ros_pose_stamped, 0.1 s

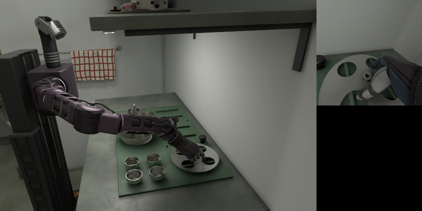R 661 -281 878, 26 37 -89, 81 -59 0, 49, tips 12 -2 105, 13 81 105, 5 36 62, -8 34 55, -18 33 50. Base. Camera 499 -1017 1424, 3 92 -39, 100 -4 -3
pose: {position: {x: 0.6611, y: -0.2808, z: 0.8780}, orientation: {x: -0.867, y: -0.440, z: -0.207, w: 0.106}}
gripper: {position: 0.0487}
thumb: {thumb_x: 0.0124, thumb_y: -0.0024, thumb_z: 0.1048}
index: {index_x: 0.0127, index_y: 0.0813, index_z: 0.1053}
middle: {middle_x: 0.0048, middle_y: 0.0364, middle_z: 0.0619}
ring: {ring_x: -0.0081, ring_y: 0.0338, ring_z: 0.0553}
little: {little_x: -0.0179, little_y: 0.0327, little_z: 0.0500}
base: {forward: 0.0000, left: 0.0000, turn_left: 0.000}

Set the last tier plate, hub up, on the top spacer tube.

pose: {position: {x: 0.6619, y: -0.2808, z: 0.8742}, orientation: {x: -0.867, y: -0.440, z: -0.207, w: 0.106}}
gripper: {position: 0.0432}
thumb: {thumb_x: 0.0125, thumb_y: 0.0003, thumb_z: 0.1048}
index: {index_x: 0.0127, index_y: 0.0775, index_z: 0.1054}
middle: {middle_x: 0.0047, middle_y: 0.0368, middle_z: 0.0614}
ring: {ring_x: -0.0082, ring_y: 0.0331, ring_z: 0.0547}
little: {little_x: -0.0179, little_y: 0.0324, little_z: 0.0496}
base: {forward: -0.0001, left: -0.0001, turn_left: 0.000}
